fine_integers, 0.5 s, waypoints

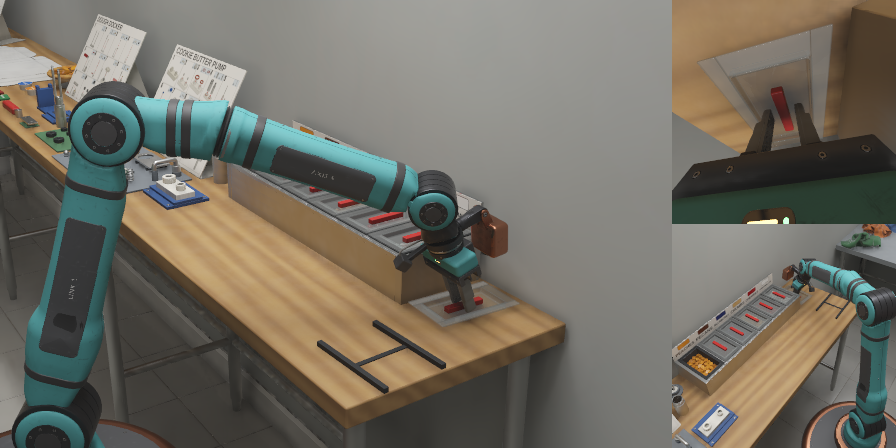R 718 376 20, 20 28 -94, -82 57 0, 30. Camera 1153 -1058 782, -40 83 -38, 90 43 -1
71752,37604,2004,-13030,25037,2248,3004

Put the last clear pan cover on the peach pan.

71661,37624,2157,-13058,25051,2250,704
